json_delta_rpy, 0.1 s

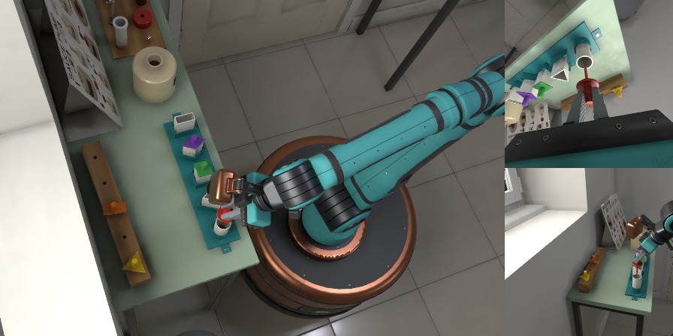R 440 -161 167, 38 -36 -85, 68 73 0, 14. Camera 823 25 1401, -37 -17 -91, -70 69 16

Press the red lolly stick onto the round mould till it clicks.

{"arm": {"position": {"x": -0.1, "y": 0.4, "z": -0.3}, "grip": 0.06}}
